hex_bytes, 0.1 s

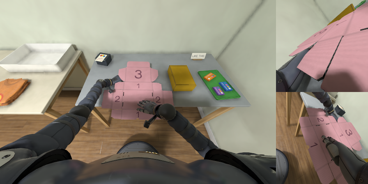R 69 586 224, 7 100 -6, -59 9 80, 30, tips 56 104 75, 26 144 97, 5 153 102, -18 145 98, -39 121 88. L -134 671 563, 37 88 29, -69 47 -55, 30, tips 55 -104 75, 27 -144 97, 5 -153 101, -18 -145 98, -40 -122 87. Base. Head 0 55. Camera 1392, 0 82 57, 100 0 0

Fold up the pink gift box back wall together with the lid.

7E38F67EC86783D87BB1A800800800800800800800800800800800800800800800800800800800800800B04800800800800800800800800800800800800800800800800800800800800
